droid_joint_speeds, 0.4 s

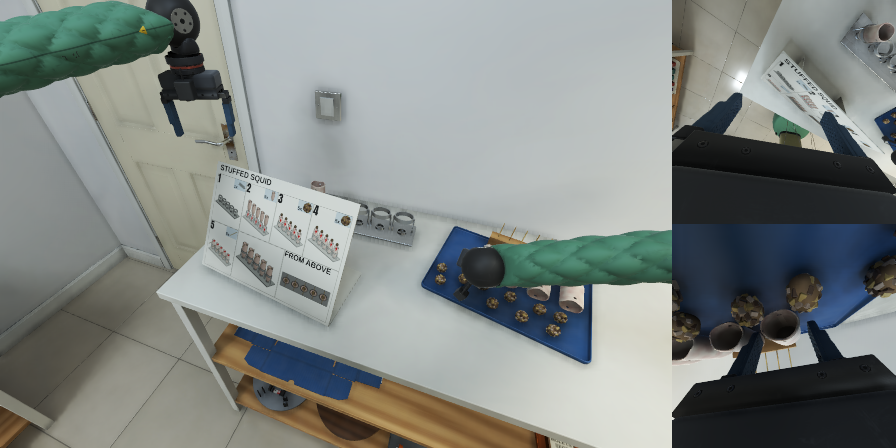R joints 95 61 -127 125 -157 81 -61, 704 -401 38, 63 -43 -64, 57 82 0, 63. L joints 106 50 -93 97 -79 98 -133, 807 298 374, 0 0 -100, 0 -100 0, 110. Torso joints 724. Base. Camera 150 -1 634, 77 0 -63, 0 -100 0

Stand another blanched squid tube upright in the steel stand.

[-0.02, -0.01, -0.02, -0.01, -0.02, -0.01, 0.02, 0.43, 0.00, 0.00, 0.00, 0.00, 0.00, 0.00, 0.00, 0.00, 0.002, 0.000, 0.000, 0.000]
